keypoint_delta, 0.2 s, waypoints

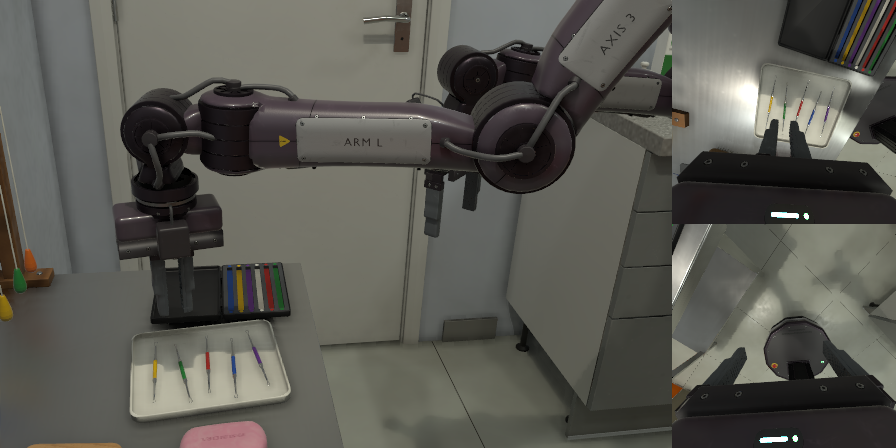R 184 402 915, 0 100 0, 59 0 81, 110. L -174 414 671, 0 100 0, 94 0 35, 15. Camera 514, 1 42 91, 100 -3 0

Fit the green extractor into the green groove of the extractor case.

R500516500499500500499500500 L501516500
